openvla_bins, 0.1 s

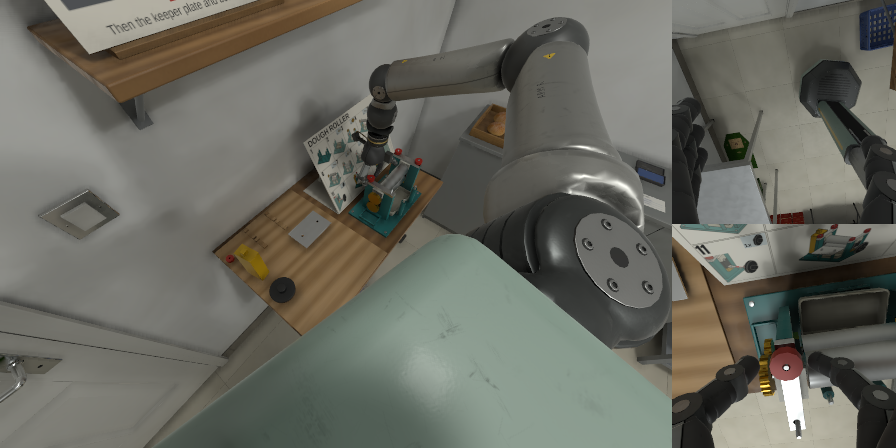R 118 -156 816, 0 55 83, 69 -60 40, 40, tips 0 -30 145, 23 102 129, 0 28 147, -23 103 129. L -521 230 74, 1 55 84, 81 -50 31, 126, tips 0 76 145, 23 -74 147, 0 -74 147, -23 -74 147. Base. Head -36 56. Camera 767, 0 -55 -83

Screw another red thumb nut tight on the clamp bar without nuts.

128 128 128 128 128 127 80 128 128 128 128 128 128 128 128 128 128 128 128 128 128 128 128 128 128 255 128 128 128 128 128 128 128 128 128 128 128 128 128 128 128 128 128
